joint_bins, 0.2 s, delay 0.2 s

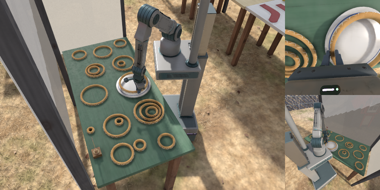R joints -55 45 -6 133 -11 6 42, 294 238 48, 4 -11 -99, 33 -94 12, 16. Torso joints 583. Base. Camera 293 1309 1207, -2 -66 -75, -100 3 0

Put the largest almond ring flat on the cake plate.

125 132 126 127 129 125 129 30 128 128 128 128
